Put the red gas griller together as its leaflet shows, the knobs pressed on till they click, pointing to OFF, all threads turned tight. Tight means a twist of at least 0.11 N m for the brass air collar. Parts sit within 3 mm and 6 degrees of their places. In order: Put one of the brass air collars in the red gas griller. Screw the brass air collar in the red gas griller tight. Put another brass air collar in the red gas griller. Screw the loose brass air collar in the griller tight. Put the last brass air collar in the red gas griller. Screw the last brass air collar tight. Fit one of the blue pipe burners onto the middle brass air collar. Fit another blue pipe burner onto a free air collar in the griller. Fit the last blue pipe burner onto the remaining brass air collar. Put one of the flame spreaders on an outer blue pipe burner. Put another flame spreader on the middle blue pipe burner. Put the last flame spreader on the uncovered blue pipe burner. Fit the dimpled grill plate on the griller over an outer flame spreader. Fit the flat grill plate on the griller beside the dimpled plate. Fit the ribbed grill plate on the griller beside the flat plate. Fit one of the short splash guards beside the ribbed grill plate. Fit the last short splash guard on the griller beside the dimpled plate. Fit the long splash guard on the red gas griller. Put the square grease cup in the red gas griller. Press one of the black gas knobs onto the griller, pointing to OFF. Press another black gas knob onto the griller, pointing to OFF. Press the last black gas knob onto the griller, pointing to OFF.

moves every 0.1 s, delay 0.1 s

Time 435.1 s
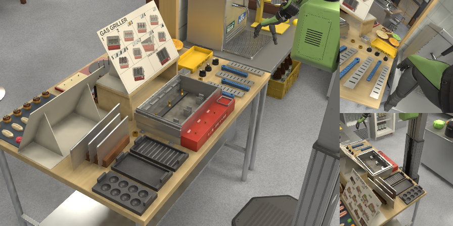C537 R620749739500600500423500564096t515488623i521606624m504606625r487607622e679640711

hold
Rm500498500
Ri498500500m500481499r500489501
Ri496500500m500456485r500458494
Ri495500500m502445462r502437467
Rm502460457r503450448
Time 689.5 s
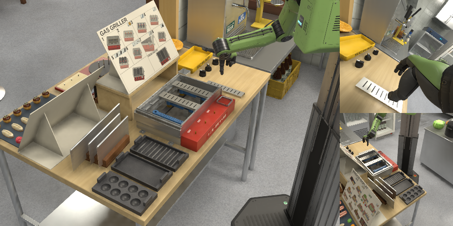C537 R566767697503599514552486585060t515510624i524584625m506584626r490540566e624707678

R498499499
hold
hold
hold
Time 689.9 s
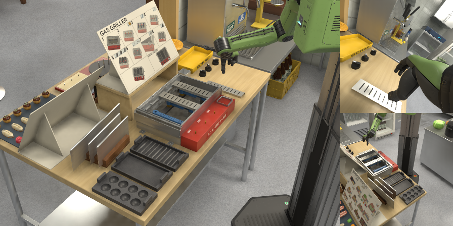C537 R568767699503599514554486583060t515510624i524584625m506584626r490540566e625707678

R499517500497500501500
R498534500495501501500
R498543500494501501500
R497542500494500502500
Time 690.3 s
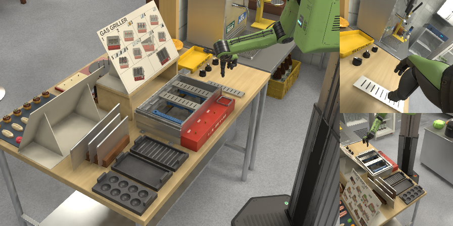C537 R568772699503599511554489584060t515510624i524585625m506584626r490540566e624708675

R498539500495500502500
R499533500495500502500
R500527500496500501500
R501521500497500501500t500505500i500496500m500496500
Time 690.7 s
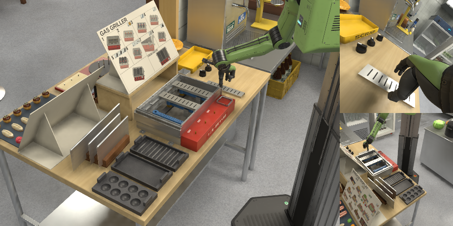C537 R567791699501600502555498584060t515510624i524585625m506584626r490540566e620712670

R500513500t500513500i500488500m500488500
R500506500t500513500i500488500m500488500
R500502500t500511500i500489500m500489500
Rt501503500i499500500m500499499r500500499
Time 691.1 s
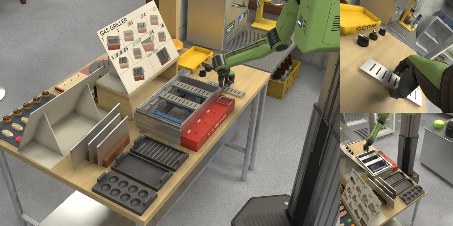C537 R567797699500600499555501584041t515519624i524575626m506575626r490540566e618713668

Rt501512498i499496499m500496498r500500497
Rt502521495i499492498m500492496
Ri499491498m500491497r500500497
Rt502523494i499487497m499487496r500500497
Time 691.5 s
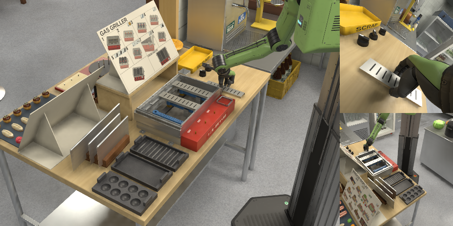C537 R567797699500600499555501584039t515520624i524575625m506575625r490540564e618713667

Rm499487497
Ri499488498r500500497
R501500500
Rr500501497
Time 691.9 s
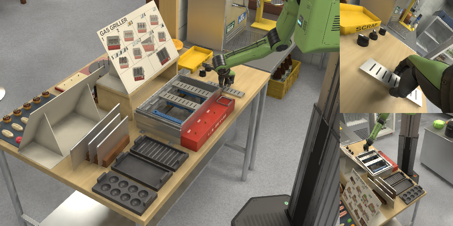C537 R567797699500600499555501584039t515520624i524574625m506574625r490540561e618713667

hold
hold
R500487500502500499500t501523494r500501498
R498473499504500499500
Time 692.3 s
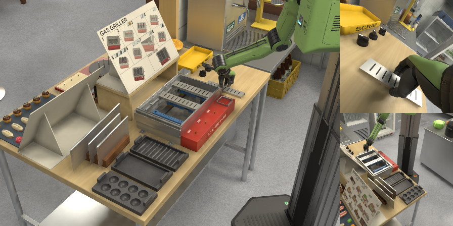C537 R567797699500600499555501584039t515520624i524574625m506574625r490541557e618713668

R491461498505502500500
R485457496505503501500
R476458494505506503500
R469463493504508505500
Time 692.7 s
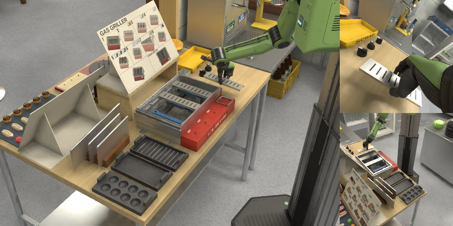C537 R564783698500600506557496582039t515520624i524574625m506574625r490542556e619711671

R464467492503509507500
R463470492502509509500
R467471492502509509500
R474474494502507508500
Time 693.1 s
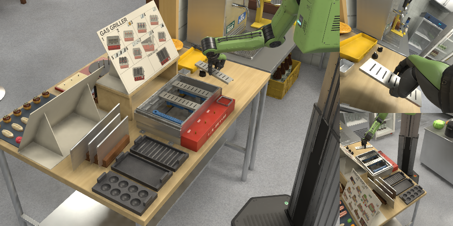C537 R550768695491599511567498574039t515520624i524574625m506574625r490542556e610710671

R485483496501504505500
hold
hold
hold
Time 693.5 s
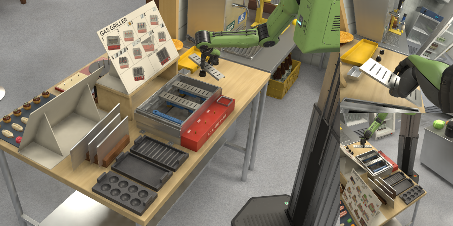C537 R542761694484598513572502570039t515520624i524574625m506574625r490542556e605710671

R500500500 B500500503
B500500513
B500500528
R499499499 B500500543
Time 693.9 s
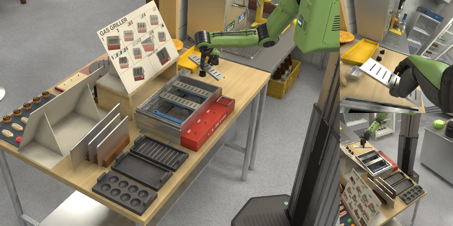C537 R541761693484598513571502571039t515520624i524574625m506574625r490542556e604710670

R499499498 B500500555
B500500564
B500500572
R500499499 B500500575
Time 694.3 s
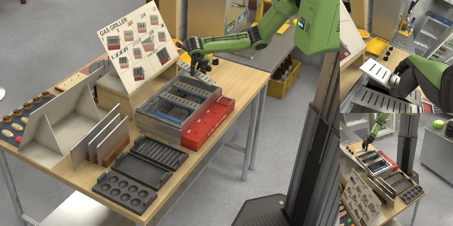C537 R526761676482598510559502580039t515520624i524574625m506574625r490542556e592710663

B500500576
B500500572
B500500567
B500500559
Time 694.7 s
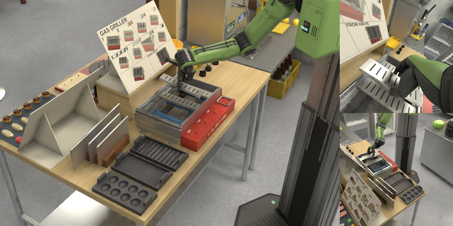C537 R510761648481598506541502591039t515520624i524574625m506574625r490542556e577710650

B500500548
B500500534
R500500501 B500500519
hold
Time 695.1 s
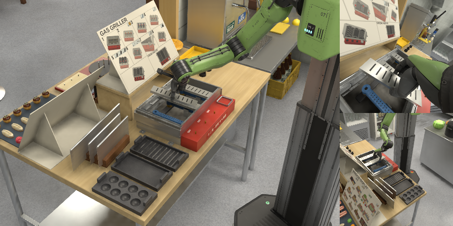C537 R502761628480598503527502596039t515520624i524574625m506574625r490542556e568710640

R501500501
hold
hold
hold
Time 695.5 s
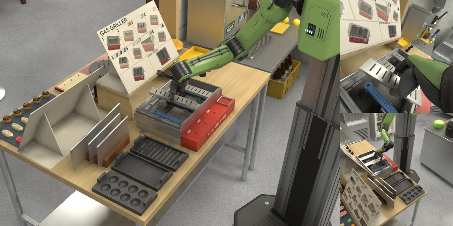C537 R502761627480598503526502597039t515520624i524574625m506574625r490542556e568710639

R492504494499505498500
R485509490498510496500
R482510488498512494500
R485509489499512493500
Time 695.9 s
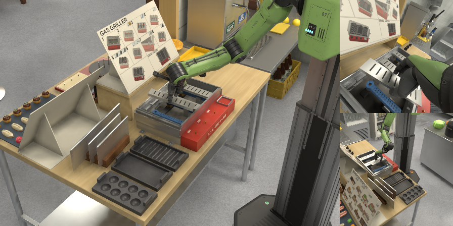C537 R499763625483598503532503595039t515520624i524574625m506574625r490542556e564709633

R489506492499511492500
R493506495500509492500
R496508497499508493500
R497510498499507494500
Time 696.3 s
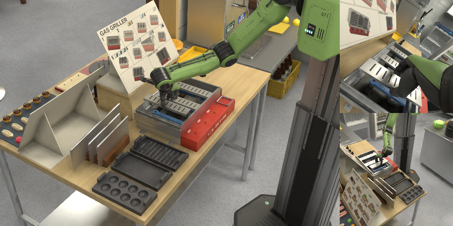C537 R495766622493600504546500589039t515520624i524574625m506574625r490542556e553706621

R498507498
hold
hold
hold
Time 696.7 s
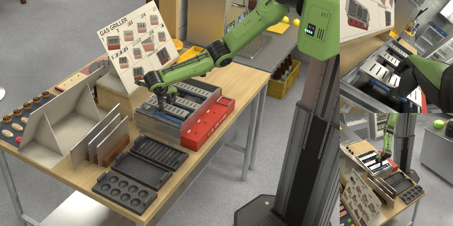C537 R494770621501600503553497585039t515520624i524574625m506574625r490542556e548703616

hold
hold
R500500499
hold
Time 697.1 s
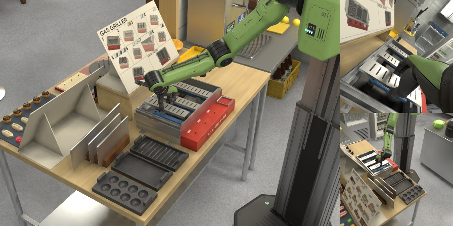C537 R494770621500600503552497585039t515520624i524574625m506574625r490542556e549703616

hold
R500499499
R500499499
hold
R500502500500500501500
R500507501500501503500
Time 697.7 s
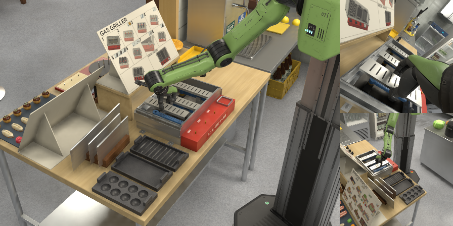C537 R494770620500600503552497585039t515520624i524574625m506574625r490542556e549703616

R501508500500501503500
R503505499500501502500
R503504498
R502506499
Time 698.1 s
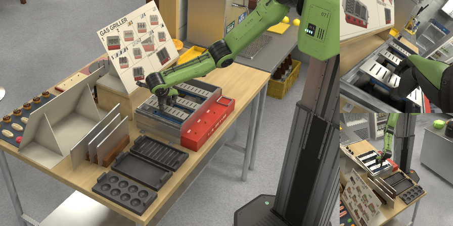C537 R494772620497600503553499585039t515520624i524574625m506574625r490542556e550704616

R501508499499500500500
R500507499499500499500
R500505499499500498500
R500504499499500498500
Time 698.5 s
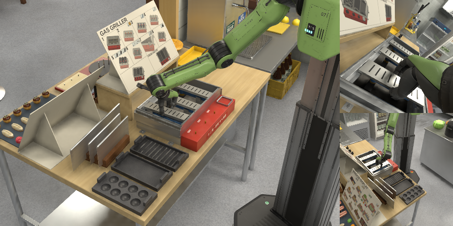C537 R494775620497600502554500584039t515520624i524574625m506574625r490542556e549703615

R499504500499500498500
R499504500499500498500
R499503500499500498500
hold
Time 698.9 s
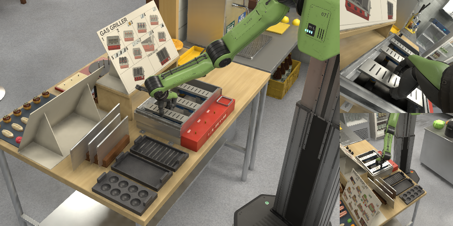C537 R494777620500600500554500584039t515520624i524574625m506574626r490542556e547701613

hold
R500499500
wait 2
R500500500500500501500
R500501499t500512498i499494499m500494499
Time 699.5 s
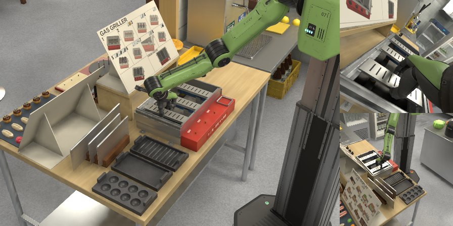C537 R494778620501600500554499584039t515520624i524574625m506574626r490542556e546701612

R500500499500500501500t499500500i500499500m500499500
Rt500498500i500501500m500501500
Rt500497500i500503500m500502500
R500500500t500497500i500504500m500503500
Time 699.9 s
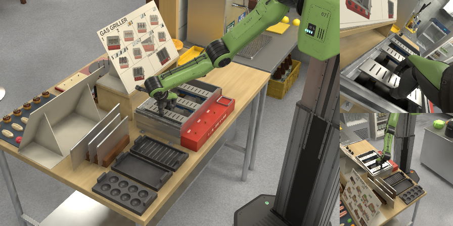C537 R494778620500600500554500584042t514519624i524575626m506575626r490542556e546701613

Rt500493500i500507500m500507499r500499502
Ri500504500r500499505
Rt500496500m500503500r500500507
Rr500499506
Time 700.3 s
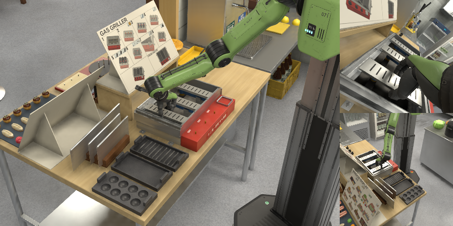C537 R494778620500600500554500584052t514514624i524581626m506581626r490542557e546701613

Rm500499500r500499505
R500495500501500500500
R499487501502501500500r500500502
R498482503503501501500
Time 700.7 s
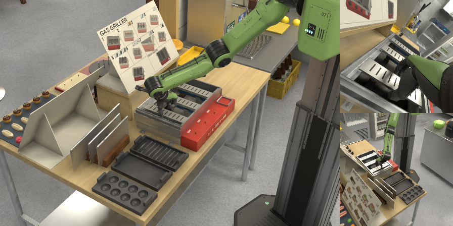C537 R494777620500600500554500584056t514511624i524582626m506582625r490540565e547701613

R497481506503501503500
R498487505502500503500
R499494503501500502500
hold
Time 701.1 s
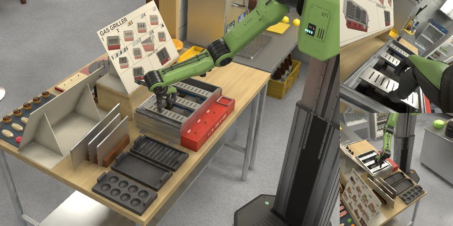C537 R493771622497600504555498584056t514511624i524582626m506582625r490540566e548702617

hold
hold
Rt501499500i500503500m500501500
Rt500488500i500516497m500509499r500500506
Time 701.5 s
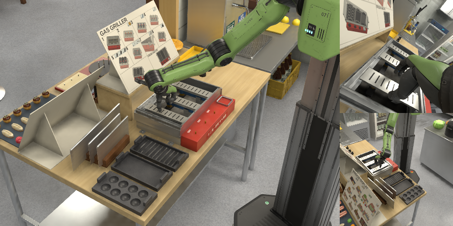C537 R492770623496600505555498584056t514511624i524582626m506582625r490540566e549703617

Rt500470495i498528493m500522496r498509529
Rt498462488i497536487m499539488r496547547
Rt498467484i497531485m498536486r494576536
Rt500481486i499520488r498577507
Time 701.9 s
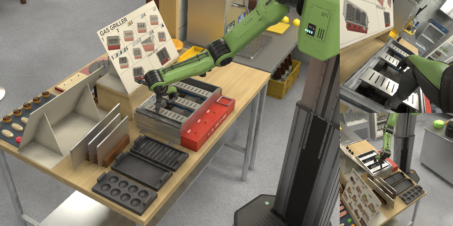C537 R492770623496600505555498584096t514483621i522610619m506605621r488551599e549703617

Rt502492493m499511493r502541493
Rt502497496r503517492
Rr502508495
R499497501501500501500t500507506i500491507m500494505r500498503
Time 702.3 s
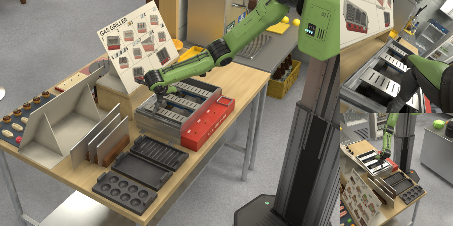C537 R492770623496600504555498584096t515464607i521630607m504630609r487625608e549703617

R498492505502499504500t500508508i500497503m500498502r500496504
R498490506502499505500t500505504i500497502m500498501r500495504
Rt500501501i500496504m500495504r500495504
Rt500501500i500495504m500495504
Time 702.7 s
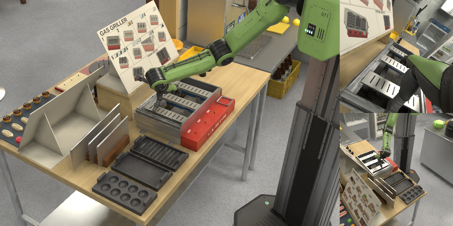C537 R492767624492599506554499584096t515471613i521625611m504627611r488624610e550704620

Rt500502501i500495504m500495504
Ri500497502m500496503
Rt500502501
Rt500502501
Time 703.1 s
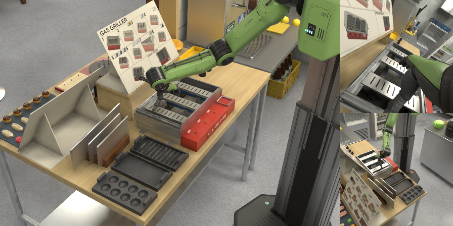C537 R491767624491599506554499584096t515472613i521620615m504621616r488620613e550704621

hold
Rt500501501 B500500501
Rt500501501 B500500505
Rt500503502i500496502m500498501 B500500513
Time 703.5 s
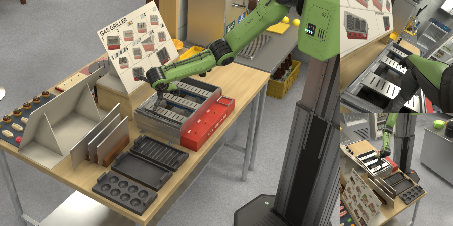C537 R492767624491599506554499584096t515474615i521619616m504619617r488620613e550704620

Rt500500501i500499500m500501500 B500500522
Rt500499500i500501500m500501500 B500500532
Ri500502499 B500500540
R500499499 B500500548
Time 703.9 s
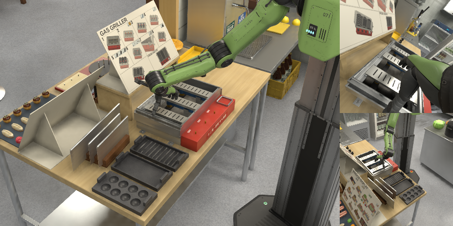C537 R490767618491599506550500587096t515476616i521617617m504619618r488620613e549704615

B500500555
R500500499 B500500563
B500500569
B500500574
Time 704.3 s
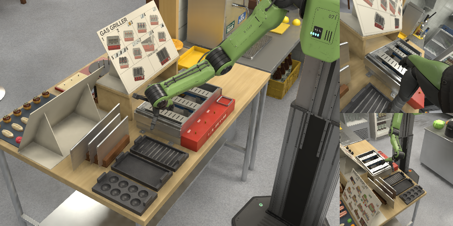C537 R487767591490599504535500594096t515475616i521618616m504619618r488620613e545704600

R501499499 B500500577
B500500580
B500500583
B500500585
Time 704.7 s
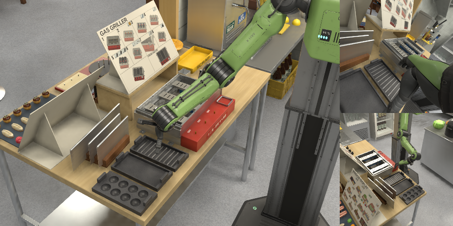C537 R490767556489599502513500599096t515475616i521618616m504619618r488620613e545704577

R500500499 B500500585
B500500584
B500500582
B500500579
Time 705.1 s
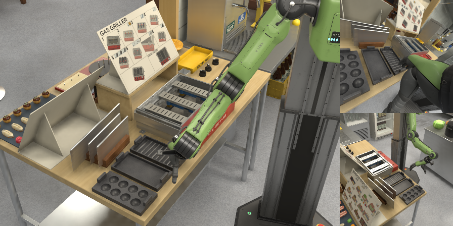C537 R503767519489599499488500599096t515475616i521618616m504619618r488620613e551704553

B500500575
B500500570
B500500564
R500500500 B500500557
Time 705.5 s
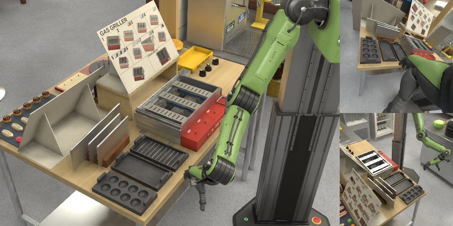C537 R522767489490599497466500594096t515475616i521618616m504619618r488620613e561704534

B500500550
B500500542
R499500501 B500500534
B500500525
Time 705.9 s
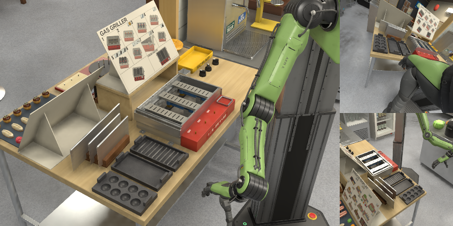C537 R538767472490599495453500588096t515475616i521618616m504619618r488620613e570704522

B500500516
R499500500
B504500496
B510500486
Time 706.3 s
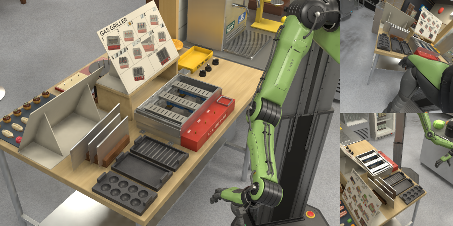C537 R544767467490599495448499585096t515475616i521618616m504619618r488620613e573704518

B517500476
B524499467
R500501498 B531499458
B538498450
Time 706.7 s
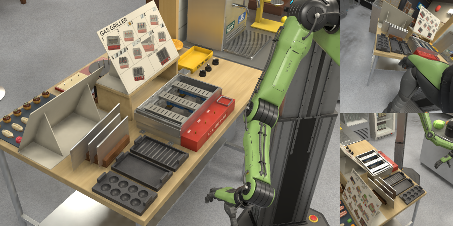C537 R539767467490599495452500588096t515475616i521618616m504619618r488620613e570704516

B543498443
R499501500 B549497436
B553497431
B557496425
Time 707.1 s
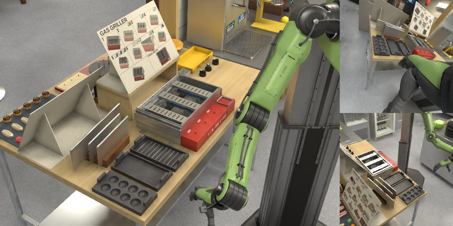C537 R522767469489599497468499595096t515474616i521618616m504619618r488620613e562704512

B559496421
B561495419
B563495417
R500500501 B563495417
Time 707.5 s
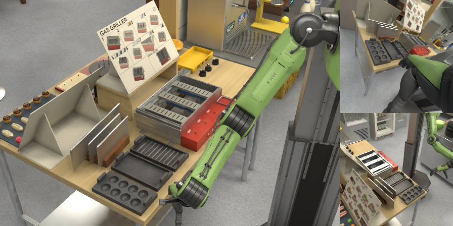C537 R500767475489599500491499600096t515474616i521618616m504619618r488620613e549704508

B563495418
B561495420
B559495423
B556496427
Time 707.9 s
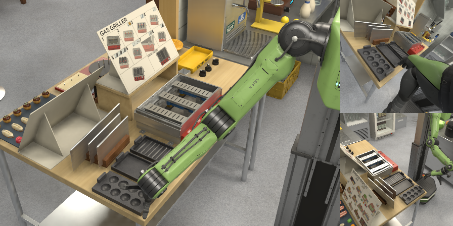C537 R481767485489599502512499599096t515474616i521618616m504619618r488620613e535704507

B553496432
B548496437
B543497443
B537498454
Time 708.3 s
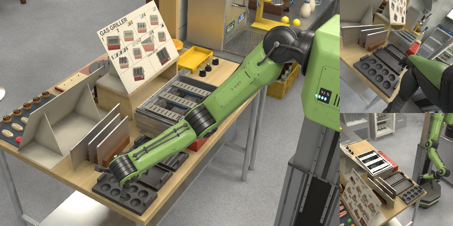C537 R464767501490599505536499593096t515474616i521618616m504619618r488620613e522704509

R501499501 B531498461
R501499500 B524498469
R501499500 B517499478
B510499488
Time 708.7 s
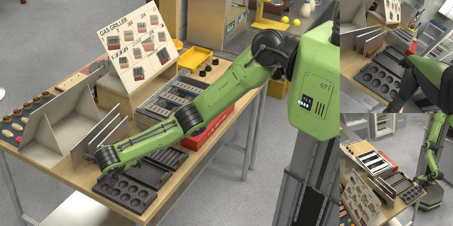C537 R456767511491599506547499588096t515475616i521619616m504619618r488620613e515704511

R501499499
hold
hold
hold
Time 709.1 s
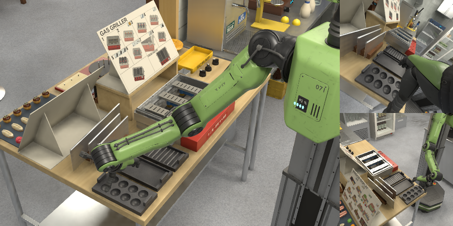C537 R455767511491599506549499587096t515474616i521619616m504619618r488620613e514704511

R500500500
hold
hold
hold
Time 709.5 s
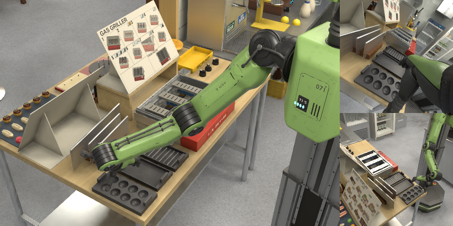C537 R455767512491599506549499587096t515474616i521619616m504619618r488620613e514704511

R500501500 B500500500
R500507500e500507500
R500516499e500516500
R500523499e500522500
